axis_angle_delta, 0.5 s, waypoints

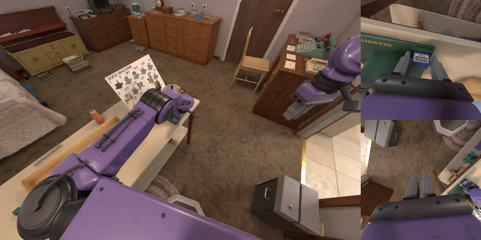R 509 -269 1149, 0 1 -100, -45 89 0, 14. L 632 217 802, 9 34 -94, -97 26 0, 52. Base. Head 18 52. Camera 122 23 1478, 58 19 -79, 31 -95 0

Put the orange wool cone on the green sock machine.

right position: 0.0 0.0 0.0
left position: -0.6 -2.1 18.3; rotation: -0.62 0.55 -0.56 0.3
base: 0.0 0.0 0.0
